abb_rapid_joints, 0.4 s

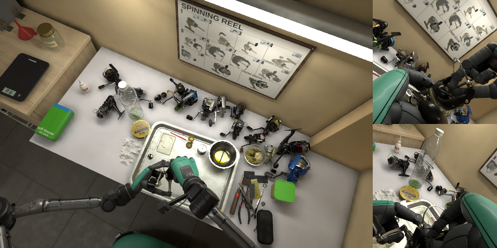R joints 103 44 -88 110 76 -49 40, 522 11 215, 0 25 -97, 80 58 15, 0, tips 13 39 124, 17 51 124, 7 45 63, -10 43 56, -22 42 51. L joints 65 61 -87 123 127 26 25, 497 16 171, 20 -98 -5, -98 -20 0, 81, tips 14 2 125, 22 -94 125, 5 -95 125, -10 -43 55, -22 -42 51. Torso joints 200. Base. Camera 399 -78 1039, 34 12 -93, 35 -94 0
T_ROB_R: MoveAbsJ [102.8,43.6,-87.6,110.5,75.8,-48.8,40.0], vmax, fine, tool0;
T_ROB_R: g_MoveTo 0.0;
T_ROB_R: Set_thumb [12.7,39.3,123.7];
T_ROB_R: Set_index [16.9,50.8,124.1];
T_ROB_R: Set_middle [6.6,45.1,62.9];
T_ROB_R: Set_ring [-10.0,42.8,56.0];
T_ROB_R: Set_little [-22.1,41.8,50.7];
T_ROB_L: MoveAbsJ [64.9,60.9,-86.9,122.9,126.6,26.2,24.8], vmax, fine, tool0;
T_ROB_L: g_MoveTo 81.4;
T_ROB_L: Set_thumb [14.1,1.8,124.5];
T_ROB_L: Set_index [22.5,-93.9,125.5];
T_ROB_L: Set_middle [5.0,-95.2,125.1];
T_ROB_L: Set_ring [-9.9,-42.9,55.5];
T_ROB_L: Set_little [-21.8,-41.9,50.6];
Set_torso [199.7];
Set_base [0.0,0.0,0.0];

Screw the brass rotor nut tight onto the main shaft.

T_ROB_R: MoveAbsJ [103.7,41.4,-88.2,112.4,67.2,-56.4,59.8], vmax, fine, tool0;
T_ROB_R: g_MoveTo 0.6;
T_ROB_R: Set_thumb [19.1,56.2,117.5];
T_ROB_R: Set_index [18.8,40.0,119.3];
T_ROB_R: Set_middle [6.5,45.1,62.7];
T_ROB_R: Set_ring [-10.1,42.9,55.9];
T_ROB_R: Set_little [-21.7,41.9,51.0];
T_ROB_L: MoveAbsJ [65.3,60.7,-87.0,123.0,126.9,26.3,24.2], vmax, fine, tool0;
T_ROB_L: g_MoveTo 66.7;
T_ROB_L: Set_thumb [17.9,-41.1,120.6];
T_ROB_L: Set_index [23.6,-68.5,125.1];
T_ROB_L: Set_middle [4.9,-77.4,123.2];
T_ROB_L: Set_ring [-10.0,-42.8,55.6];
T_ROB_L: Set_little [-21.5,-41.9,50.6];
